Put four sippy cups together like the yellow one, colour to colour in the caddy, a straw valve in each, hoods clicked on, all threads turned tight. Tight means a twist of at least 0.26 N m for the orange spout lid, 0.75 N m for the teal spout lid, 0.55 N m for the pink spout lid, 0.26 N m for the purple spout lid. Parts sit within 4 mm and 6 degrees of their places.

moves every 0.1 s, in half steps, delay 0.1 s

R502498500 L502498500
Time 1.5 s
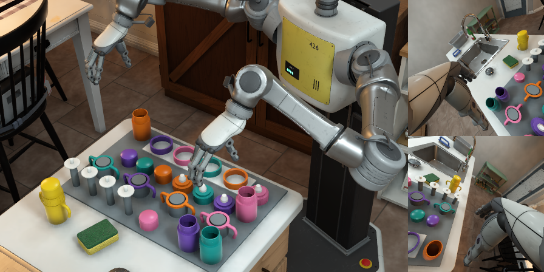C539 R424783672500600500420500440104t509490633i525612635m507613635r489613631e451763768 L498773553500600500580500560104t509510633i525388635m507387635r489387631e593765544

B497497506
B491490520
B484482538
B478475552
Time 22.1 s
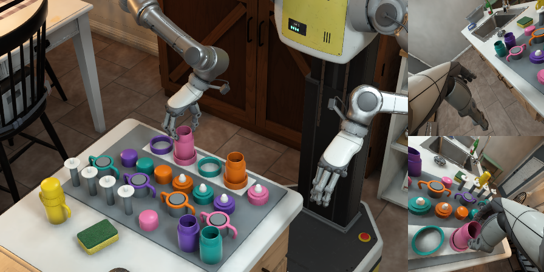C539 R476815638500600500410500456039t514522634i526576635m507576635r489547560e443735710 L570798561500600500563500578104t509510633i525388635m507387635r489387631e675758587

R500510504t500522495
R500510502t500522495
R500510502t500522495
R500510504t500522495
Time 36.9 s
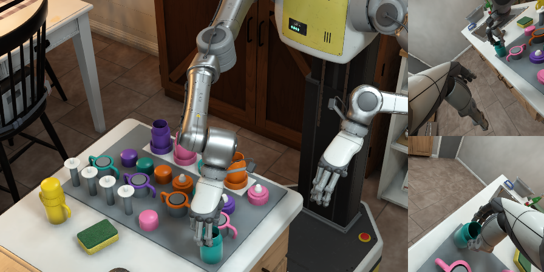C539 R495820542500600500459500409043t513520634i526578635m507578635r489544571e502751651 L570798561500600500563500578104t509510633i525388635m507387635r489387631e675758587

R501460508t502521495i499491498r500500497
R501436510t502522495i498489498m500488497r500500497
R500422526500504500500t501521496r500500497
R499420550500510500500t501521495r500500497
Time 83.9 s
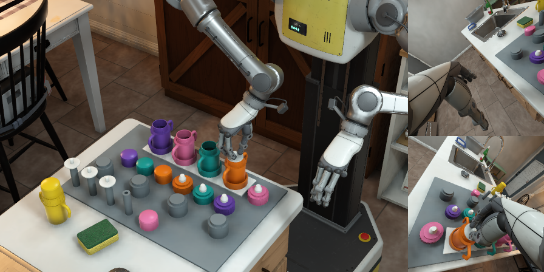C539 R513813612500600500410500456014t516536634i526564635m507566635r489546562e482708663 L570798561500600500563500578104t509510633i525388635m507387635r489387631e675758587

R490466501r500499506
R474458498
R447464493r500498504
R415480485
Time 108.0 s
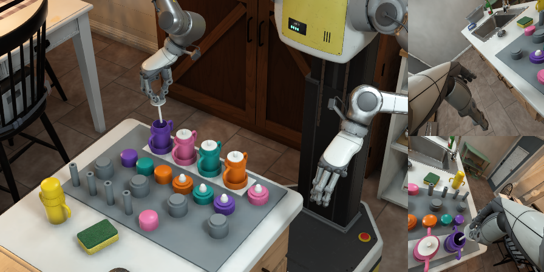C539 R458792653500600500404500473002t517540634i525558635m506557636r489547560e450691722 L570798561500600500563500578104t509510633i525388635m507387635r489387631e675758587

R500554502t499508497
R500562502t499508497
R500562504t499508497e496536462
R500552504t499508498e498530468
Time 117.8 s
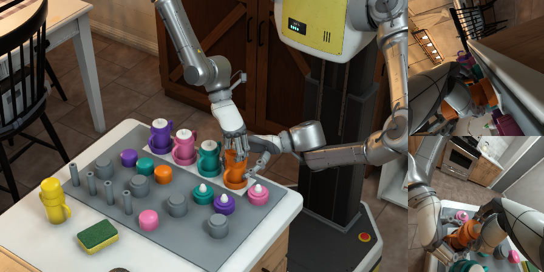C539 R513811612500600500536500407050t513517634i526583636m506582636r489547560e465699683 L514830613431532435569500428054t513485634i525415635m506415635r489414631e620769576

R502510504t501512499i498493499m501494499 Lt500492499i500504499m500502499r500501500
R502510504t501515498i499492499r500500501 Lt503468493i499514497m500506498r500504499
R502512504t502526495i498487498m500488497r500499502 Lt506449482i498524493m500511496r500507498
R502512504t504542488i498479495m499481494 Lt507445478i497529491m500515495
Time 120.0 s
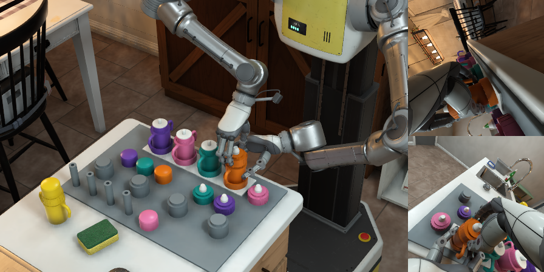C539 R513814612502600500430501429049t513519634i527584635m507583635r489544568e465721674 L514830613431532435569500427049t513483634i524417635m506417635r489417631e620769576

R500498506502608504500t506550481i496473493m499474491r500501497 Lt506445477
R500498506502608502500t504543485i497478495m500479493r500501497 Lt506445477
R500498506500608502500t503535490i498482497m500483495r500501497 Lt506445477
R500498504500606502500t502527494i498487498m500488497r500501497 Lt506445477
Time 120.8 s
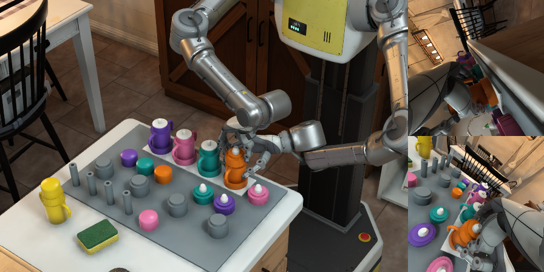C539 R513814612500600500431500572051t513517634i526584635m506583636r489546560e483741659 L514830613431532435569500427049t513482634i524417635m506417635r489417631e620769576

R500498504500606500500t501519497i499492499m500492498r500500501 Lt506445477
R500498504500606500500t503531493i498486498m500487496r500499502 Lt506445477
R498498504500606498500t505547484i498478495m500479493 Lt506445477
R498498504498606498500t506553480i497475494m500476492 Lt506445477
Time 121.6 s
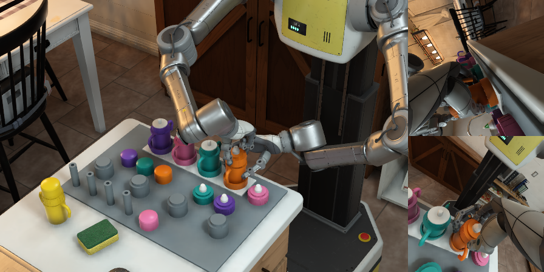C539 R514815612498600500574501567049t513518634i526583635m506582635r489547561e474760669 L514830613431532435569500427049t513482634i524417635m507417635r489417631e620769576

R498496504498606498500t502522496i499491499m500492498 Lt506445477
R498496502498606498500t501517497i499493499m500494498 Lt506445477
R498496502498606498500t501513498i499495499m500495499 Lt506445477
R498496502498596498500t501511499i499496499m500496499 Lt505445477
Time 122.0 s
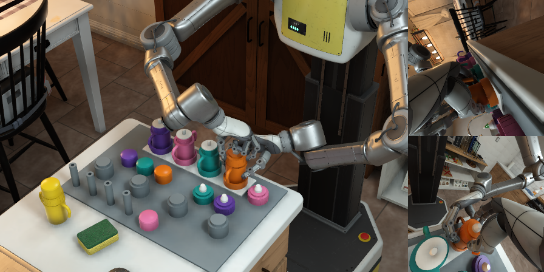C539 R513815612498600501600502495051t513517634i527584636m506583635r489547560e461766686 L514830613431532435569500427049t513482634i524417635m506417635r489417631e620769576

R500496504496580498500t501518497i499491499m500492498r500500501 Lt505445477
R500496504496560498500t503531493i498484498m500485496r500499502 Lt505445477
R502494502496538498500t505546484i497476494m500477492 Lt505445477i498532491
R502496502498520500500t505548482i497474494m500476492r499500500 Lt505445477
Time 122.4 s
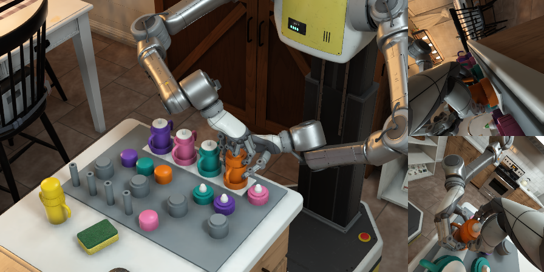C539 R513815612500600501583501444050t513518634i526584636m506583635r489546561e453766698 L514830613431532435569500427049t513483634i524417635m506417635r489417631e620769576

Rt505546483i497475494r500501499 Lt505445477
Rt504543485i497477495m500479493 Lt505445477
Rt503536489i498482496m500483495 Lt505445477
Rt502527494i498486498m500487497r500500499 Lt505445477
Rt501513498i499493499m500494499 Lt505445477
R502496502498496498500t500501500i500499500m500499500r500500501 Lt505445477
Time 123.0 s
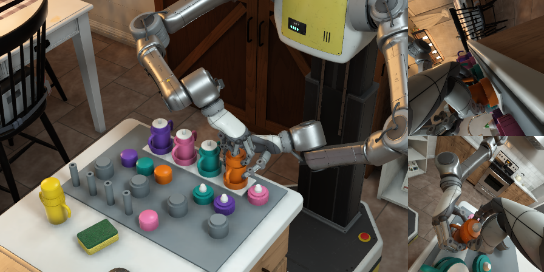C539 R513815612499600501580501439049t513519634i527584635m506583635r489547561e452765699 L514830613431532435569500427049t513483634i525417635m506417635r489417631e620769576

R502496502500494498500t500500499i500501500m500500499r500500501 Lt505445477
R500496502500490500500t500501500m500501500 Lt505445477
R500498504500476502500t500501500i500501500 Lt505445477
R502498504500458500500t500499500i500501500m500501500 Lt505445477
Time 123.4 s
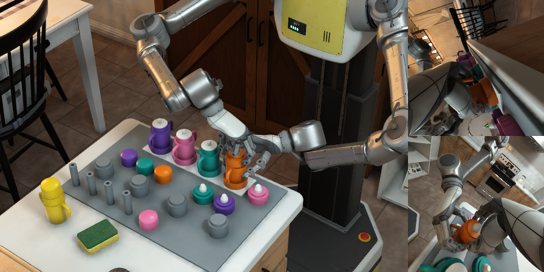C539 R513815612500600500582500443054t513516634i526586636m506584635r489547561e452766699 L514830613431532435569500428049t513482634i525417635m506417635r489417631e620769576

R502500502500432500500t499496500i500505500m500505500r500499501 Lt505445477
R502500502500404500500t499492499i499508499m501509499r500498505 Lt505445477
R502500502500388500500t499493500i499507500m501510500r500497507 Lt505445477
R504498502500384502500t499497500i499503500m501504500r500498507 Lt505445477
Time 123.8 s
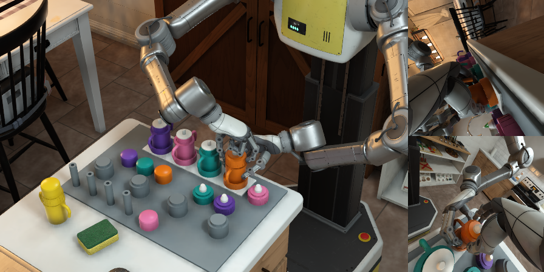C539 R513815612500600500599500489062t512512634i526591635m506590636r489545563e458767690 L514830613432532435569500428049t513483634i525417635m506417635r489417631e620769576

R504496504500384502500i500499500m500499500r500499505 Lt505445477
R504496504500384502500t500502500m500497500 Lt505445477
R502498504500384502500i500498500r500500502e569422416 Lt505445477
R500496504500384504500e565394422 Lt505445477
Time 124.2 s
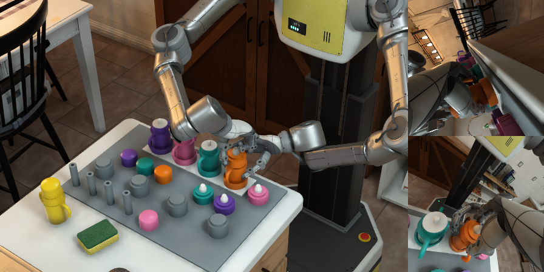C539 R514815612501600499573500569068t512509634i526593635m507593635r489543570e472760671 L514830613431532435569500428049t513482634i525417635m506417635r489417631e620769576

R498494504500384504500m500499500e566388434 Lt505445477
R498496504500384504500e565400448 Lt505445477
R494498504500384504500 Lt505445477
R494498504500384502500 Lt505445477
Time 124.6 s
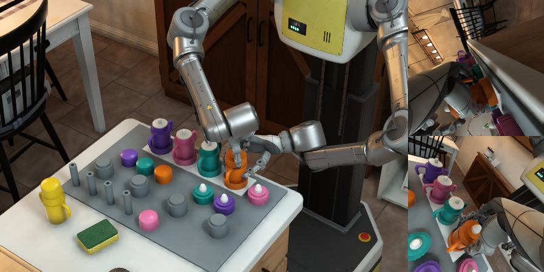C539 R514815612501600500495500600066t512510634i526592635m507592635r489543571e484738658 L514830613431532435569500428049t513482634i525417635m506417635r489417631e620769576

R496498504498384502500 Lt505445477
R496498504498384502500e512440497 Lt505445477
R496498502498382502500 Lt505445477
R498496502500384502500 Lt505445477
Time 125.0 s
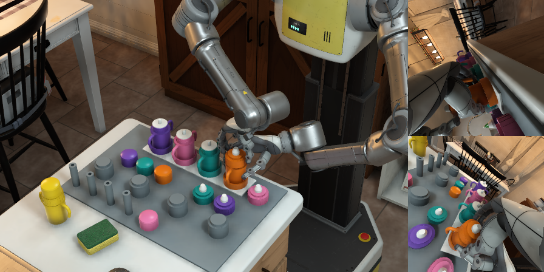C539 R513815613501600500420501560066t512510634i526592635m507592635r489543571e488725656 L514830613431532435569500427049t513483634i525417635m507417635r489417631e620769576

R498496502500386502500e471456524 Lt504445477
R498496502500384500500 Lt504445477
R498498502500386498500 Lt504445477
R498498502500386500500 Lt504445477
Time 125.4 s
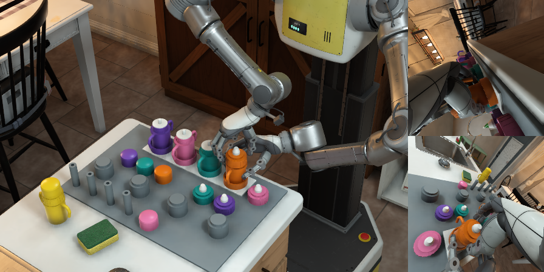C539 R513815612500600501403500477066t512510634i526592635m507592635r489543571e483714661 L514830613431532435569500427049t513483634i525417635m506417635r489417631e620769576

R500498502498398500500 Lt504445477
R500496502498416498500 Lt504445477
R500496502500442498500 Lt504445477
R498498502500466498500 Lt504445477
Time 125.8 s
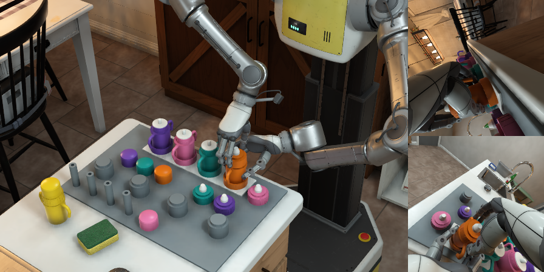C539 R513815612499600501446500416066t512510634i526592635m507592635r489543571e473707670 L514830613431532435569500427049t513483634i525417635m507417635r489417631e620769576

R498500502498484498500 Lt504445477
Lt504445477
R500498502 Lt504445477
Lt504445477
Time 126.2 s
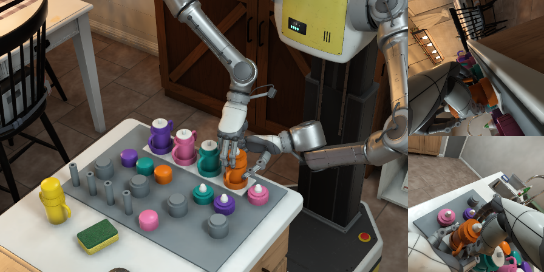C539 R513815612500600500461500408066t512510634i526592635m507592635r489543571e470706673 L514830613431532435569500427049t513483634i525417635m507417635r489417631e620769576

Lt504445477
Lt504445477
Lt504445477
R498498502 Lt504445477
Lt504445477
R500498502 Lt504445477
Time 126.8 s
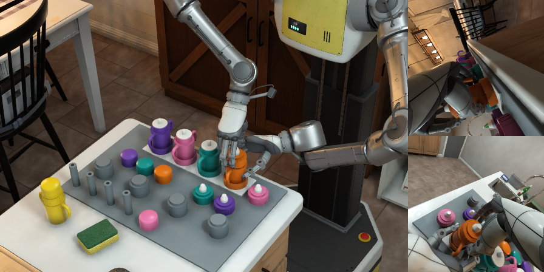C539 R513814612500600500460500408066t512510634i526592635m507592635r489543571e470706674 L514830613431532435569500427049t513483634i525417635m507417635r489417631e620769576

Lt504445477
Lt504445477
R500498502t500502500i500498500m500498500 Lt504445477
R502498502500502500500t501506500i500494500m500494500 Lt504445477
R506498502500504500500t501509500i500491500m500491500 Lt504445477
R506500502500506500500t502510500i500490500m500490500 Lt504445477
R504500502500506500500t500499500i500489500m500489500 Lt504445477
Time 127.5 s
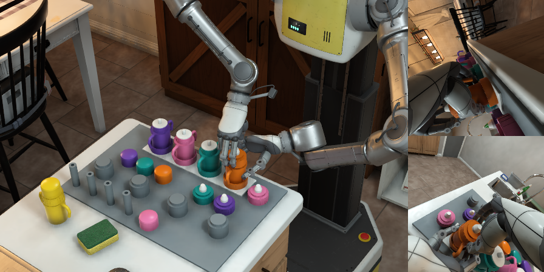C539 R513814612500600500459500409056t513515634i526586635m507586636r489543571e471706673 L514830613431532435569500427049t513483634i525417635m507417635r489417631e620769576

R502500504500510500500t501512499i499495500m500495499r500500499 Lt504445477
R502500504500518500500t503535492i498487497m500487495r500500497 Lt504445477
R502502504500538500500t506555480i498479494m499479491e523510477 Lt504445477
R502500502500560500500t507555478i498474493m499475490r500500497 Lt504445477
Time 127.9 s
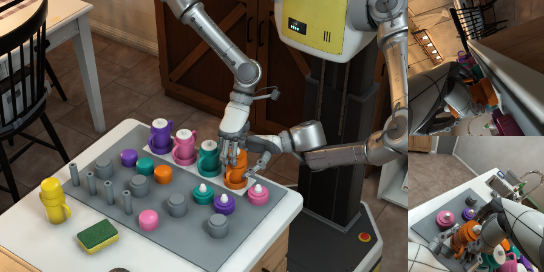C539 R513814611500600500451500413051t513516634i525583636m507583636r489543570e472707671 L514830613431532435569500427049t513483634i525417635m507417635r489417631e620769576

R502500502500586500500t507555477i497470492m499472489r500500497 Lt504445477
R500500500500606500500t507554477m500471489r500500497 Lt504445476
R500500502500612500500t507554477r500500497 Lt504445476
R500500502500614500500t507554477r500501497 Lt504445476
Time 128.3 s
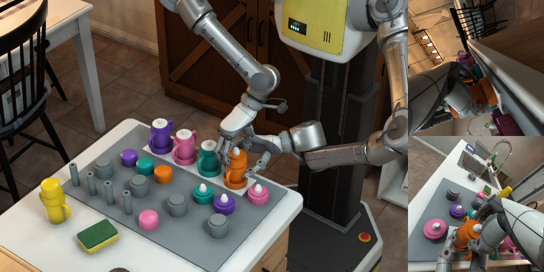C539 R513815611500600500411500455049t513518634i526583635m506583635r489543566e480712663 L514830613431532435569500428049t513483634i525417635m506417635r489417631e620769576

R500500502502614500500t507554477r500501497 Lt504445477
R500502504502614500500t507554477r500501497 Lt504445477
R500502504500614500500t507555477 Lt504445477
R500500504500614500500t507554477r500501498 Lt504445477
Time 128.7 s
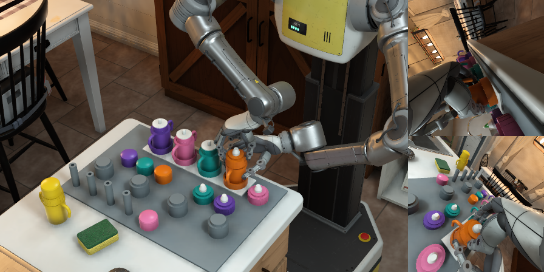C539 R513815611500600500407500537049t513518634i526583635m508583635r489544562e487724657 L514830613431532435569500427049t513483634i525417635m506417635r489417631e620769576

R498500504500614500500t507554477 Lt504445477
R498502504500614500500t507554477r500502499e498536500 Lt504445477
R498502504500612500500t507555477 Lt504445477
R498502504500610500500t507554477 Lt504445476
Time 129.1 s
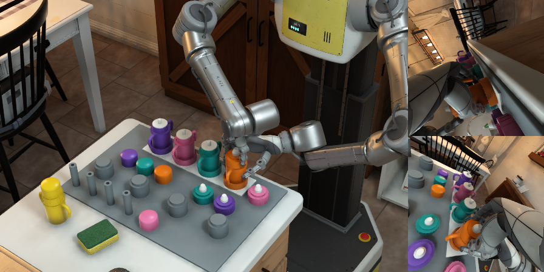C539 R513815612500600500467500594049t513518634i526583635m508583635r489546560e487734656 L514830613431532435569500427049t513483634i525417635m507417635r489417631e620769576

R498504504500594498500t507554477 Lt503445477
R498504504500576498500t507554477 Lt503445477
R498504504500558498500t507555477m498472490 Lt503445477
R498506504500544498500t507555477 Lt503445477
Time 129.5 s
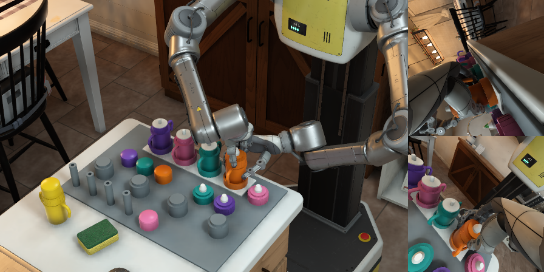C539 R513815611499600500536500593049t513518634i526583635m508583635r489547560e480741661 L514830613431532435569500427049t513483634i525417635m507417635r489417631e620769576

R500504504500540500500t507554477 Lt503445477
R500504504500538500500t507554477 Lt503445477
R500506506500538498500t507554477 Lt503445477
R500504506500540498500t507554477 Lt503445477
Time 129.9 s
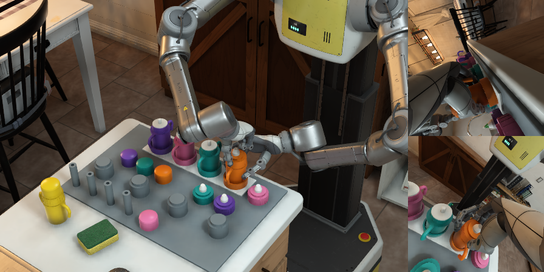C539 R513815612499600500563500578049t513518634i526583635m507583635r489547560e474743665 L514830613431532435569500427049t513483634i525417635m507417635r489417631e620769576

R498504504500540500500t507555477 Lt503445477
R500504504500538500500t507555477 Lt503445477
R500504504498538498500t507554477 Lt503445477
R500504504498538498500t507555477 Lt503445477
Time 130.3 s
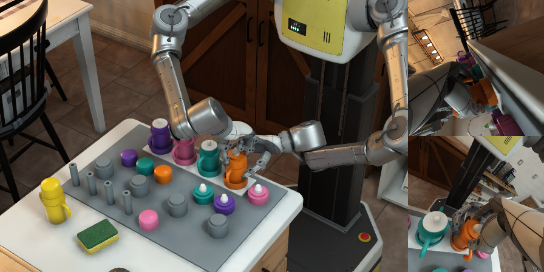C539 R513815612499600501583500556049t513518634i526583635m507583635r489547560e468744670 L514830613431532435569500427049t513483634i525417635m507417635r489417631e620769576

R500504504500540498500t507555477 Lt503445477
R500504504500540500500t507555477 Lt503445476
R500504504500538500500t507555477 Lt503445476
R500504504498540498500t507555477 Lt503445476i498531491
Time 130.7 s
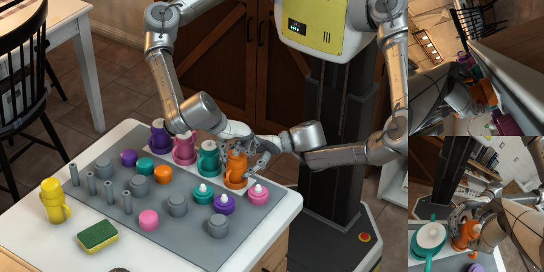C539 R513815612499600501595500531049t513518634i526583635m507583635r489547560e462745677 L514830613431532435569500427049t513483634i525418635m507417635r489417631e620769576

R500506504498542498500t507555477 Lt503445476
R500498502500490500500t507555477 L500498502500500500500t503445476
Rt507555477 Lt503444476
Rt507555477 Lt503444476
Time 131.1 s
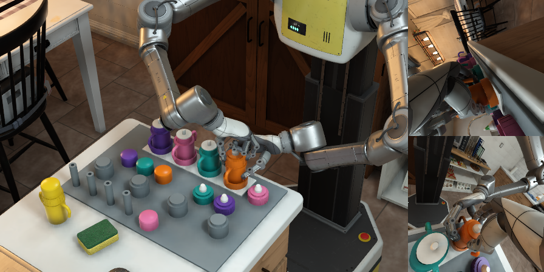C539 R513815612500600500598500518049t513518634i527583635m507583635r489547560e460744680 L514830613430532436567500426049t513483634i526418635m507418635r489417631e620769575

Rt507555477 Lt503444476
Rt507555477 Lt503444476
R500500504500504500500t507555477 Lt504444476
R500500504500516500500t507555477 Lt504444476
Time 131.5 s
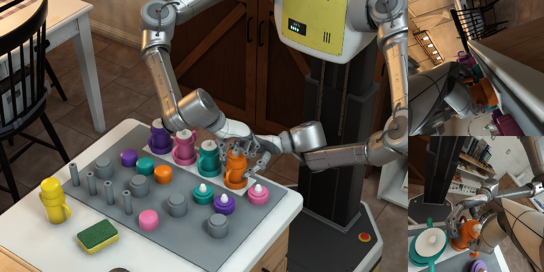C539 R513815612500600501598500522049t513518634i526583635m507583635r489547560e460745679 L514830613431532436568500427049t513483634i526418635m507417635r489417631e620769576

R500500504498524498500t507555477 Lt504444476
R500502504498516498500t507555477 Lt504444476
Rt507555477 Lt504444476
Rt507555477 Lt504444476
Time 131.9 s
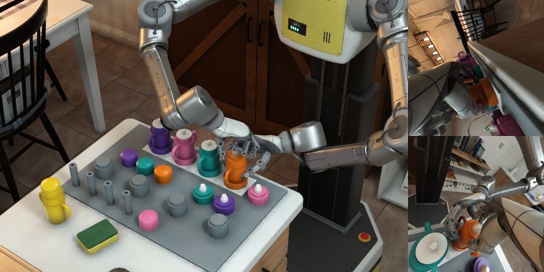C539 R513815612500600500599500511049t513518634i527583635m508583635r489547560e458745681 L514830613430532437567500426049t513483634i526418635m507418635r489417631e620769575

Rt507555477 Lt504444476
Rt507555477 Lt504444476
Rt507555477 Lt504444476
Rt504538489i497480496m499481495 Lt501461489i498520496m499511498r500505499
R502500502t501509499i499495499m500495499 Lt500490499i499505500m500503500r500501500
Rt500499500i500501500m499500500 L502498504t500501500i500499500m500499500r500499500
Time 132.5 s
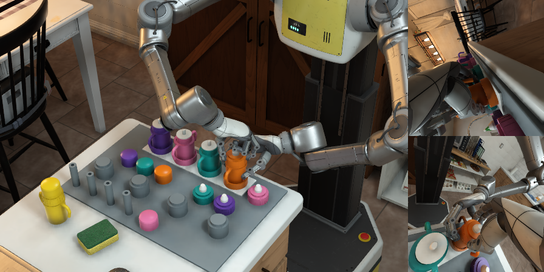C539 R513815612500600500599500512049t513518634i527583635m508583635r489547560e458745681 L514830613429533437567500426049t513483634i526418635m507417635r489417631e620769575

Rm500501500
Ri500501500 Li500499500m500499500r500499500
Rt500501500i500501500m500501500 Lt500500499m500499500r500499500
R500496504t500498500i500504500m500503500 Lt500502499i500497500m500497500r500496500
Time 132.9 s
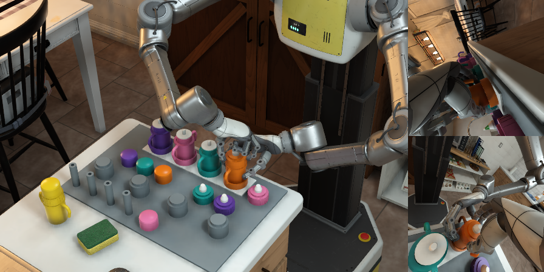C539 R513815612500600500599500510054t513515634i527585635m508585636r489547560e458745681 L514830613430532436568500426054t513486634i526416635m507416635r489416631e620769576

R500486504t499494499i499507500m499507499r500498504 Lt499505499i500493500m500492500r500493500
R500470502500498500500t499492499i499509500m499509499r500497507 L502498504t499506500i499489500m500490500r500490500
R498448502500490500500t499493500i499510500m499510500r500497507 L506496508t499505500i499490500m499491500r500491500
R496438500500476500500t499493500i499510500m500510500r500499506 L515490515t500502501i499495500
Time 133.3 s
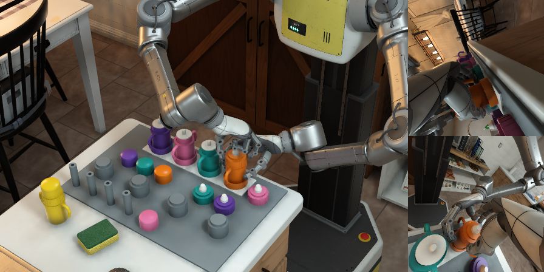C539 R513812612500600500599500511066t512510633i527592636m507591635r489545564e458743682 L514830613431532436568500427066t512490633i526409636m507408635r489408631e620769576

R492444497500450502500t499493500i499510500m500511500r500500504 L530480530i499500500m500499500r499499500
R488460493500424502500t499491500i500510500m500511500r500500503 L543474543i500502500m500502500r499501500e514500499
R485478489500410500500i500506500m500507500 L551472549t500499500i500503500r500502500e514502501
R483492489500404500500i500502500m500502500 L551472549m500502500r500502500e516506503
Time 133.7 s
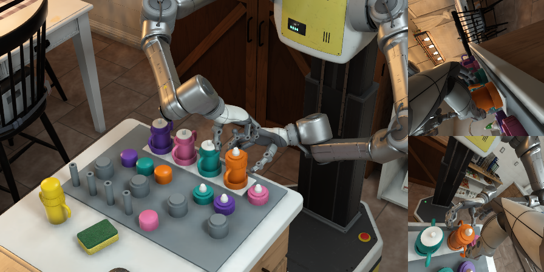C539 R511801611500600499589500545089t510501634i526605636m507605635r489544570e464737674 L520827619431533436568500427072t512492634i525405636m507404635r488404631e623769576

R481498491500400502500i500498500m500499500 L545474545e516508503
R484498493500402504500m500498500 L532478538m500501500r500501500e508508503
R484498493500402504500m500498500e571464451 L516486531
R481498491500400504500e568444460 L496494528
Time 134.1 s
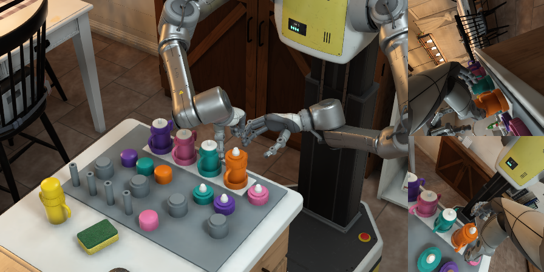C539 R507800608501600499538500593094t510497634i526606636m507607635r489543571e478734662 L530821628431533436568500427069t512492634i525407636m507406635r489406631e626771576

R479498491500402502500e558440468 L468500532
R479498491500402502500 L446502537
R480500493500400502500 L437504542
R478498493498400502500 L439504542500498500500e429528520
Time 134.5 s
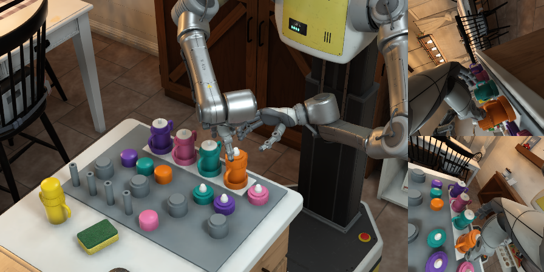C539 R503800605501600500466500594093t510497634i526605636m507606635r489543571e488721656 L524821634431532436568500427069t512491634i525407636m507406635r489406631e618776579

R480498493498402502500 L450504535e439520520
R481498491498402502500 L464500526e459510515
R481498491500402502500 L479500515
R483498491500402502500e462472532 L491500509
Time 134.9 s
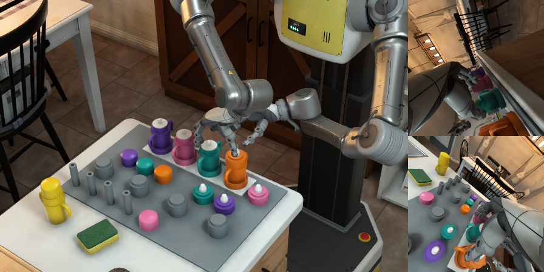C539 R499801603501600500412501547093t510497634i526605636m507606635r489543571e488711659 L513822641431532435569500428069t512491634i525407636m507406635r489406631e605782583

R483500491498402500500e452474541
R481508491498402500500e449478545
R479530491498402500500 L500498504
R479554491500404500500
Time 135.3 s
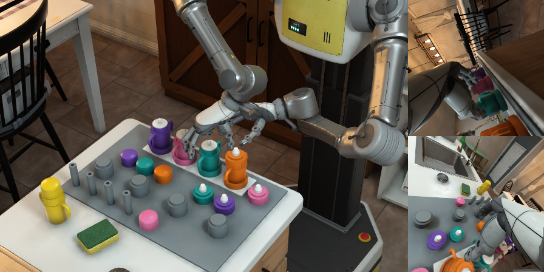C539 R495801600500600500403500475093t510497634i526606636m507606635r489543571e479704667 L512822642431532435569500427069t512491634i525407636m507406635r489406631e604782584

R482574493500404500500
R482580493498412498500
R486572495498428498500
R490556499498446498500
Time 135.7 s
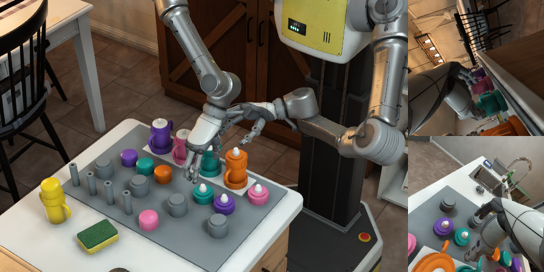C539 R491816598499600501442501418093t510497634i526606636m507606635r489543571e467711675 L512822642431533435569500427069t512491634i525407636m507406635r489406631e604782584

R496532500498468498500
R498514500498486498500e496512500
hold
hold
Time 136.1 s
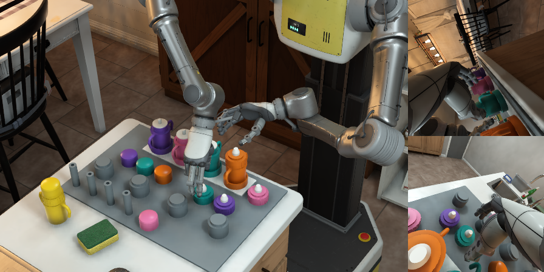C539 R489824597500600500467500406093t510497634i526606636m507606635r489543571e464716677 L512822642431532435569500427069t512491634i525407636m507406635r489406631e604782584

hold
R500514504t500501500m500499500 L496500498
R500528504t501505500i500496500m500495500 L490502493
R502540502t501508500i500493500m500492500 L483508483
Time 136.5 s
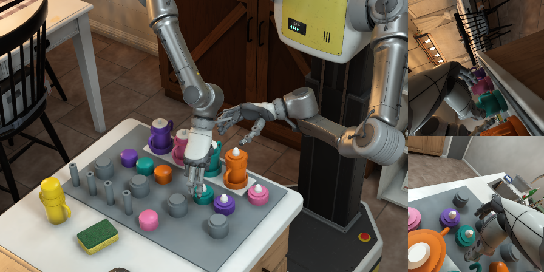C539 R489825597500600500467500406093t510497634i526606636m507605635r489543571e463717677 L512823642431532435569500427069t512491634i525407636m507406635r489406631e604782584

R502544500t502510500i500491500m500490500 L477512477
R502538502t502510500i500490500m500490500 L477510479
R500524502t502511500i500489500m500489500 L479508481e492488495
R502512504t502511500i500489500m500489500 L479508481e490486495
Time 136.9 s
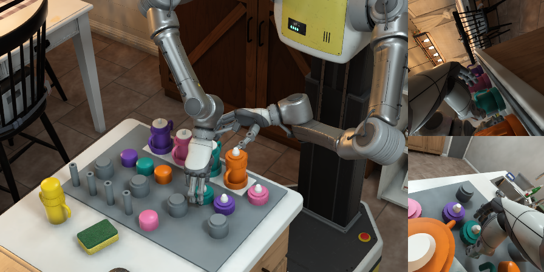C539 R489833597500600500467500406075t511506634i526597636m507596635r489543571e464724675 L508825638431532435569500427069t512491634i525407636m507406635r489406631e604781583

R502502504t502511500i500489500m500489500 L475510478
Rt500503500i500495500m500495500 L468514472
Rt500508499i499496499m500496499 L466516468
Rt502530494i498487498m500487496r500500498 L470512472
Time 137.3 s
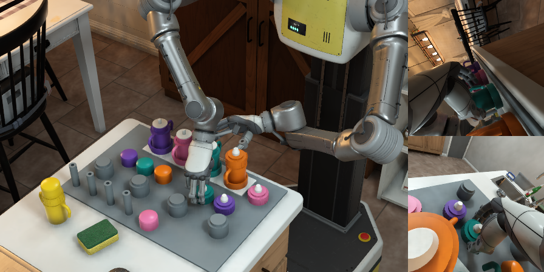C539 R489836597500600500467500406054t513515634i526585636m507585636r489543571e464725675 L501828632431532435569500427069t512491634i525407636m507406635r489406631e602779583

R500496502t505549483i498477494m499478492r500500497 L479510479e490490499
R502488502t506553479i497473493m499474491r500500497 L487506489e490492499
R502474504t507554478i497470492m499471490r500500497 L494500496e496496500
R502446504t506553478r500500497
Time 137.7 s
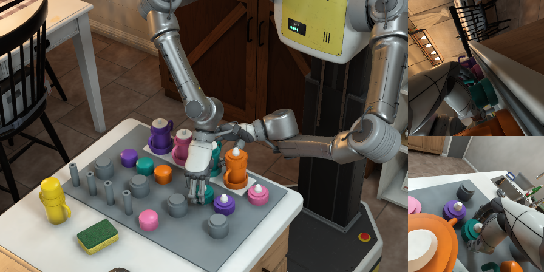C539 R489835597500600500467500406050t513518634i526584635m506584635r489543568e464725675 L496830627431532435569500427069t512491634i525407636m507406635r489406631e601778582

R502420506500498500500t506552479r500500497 L500498502
R503406516500494500500t505547483i496474494m500475492r500501497
R506400532500484500500t504540488i497478496m500479494r500501497e491420541
R512402565500466500500t502532492i497483497m500483496r500501497e482412565
